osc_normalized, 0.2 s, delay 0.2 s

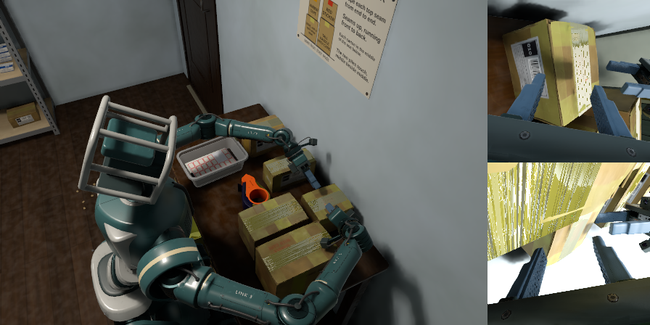R 598 -172 899, 29 77 -57, -49 63 60, 58. L 612 -28 884, 23 -79 -57, -34 -61 72, 57. Base. Camera 43 -683 1895, 28 63 -73, 91 -42 -2

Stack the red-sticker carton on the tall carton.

[0.000, 0.000, 0.000, 0.000, 0.000, 0.000, -0.05, 0.000, 0.000, 0.000, 0.000, 0.000, 0.000, -0.04, 0.000, 0.000, 0.000]
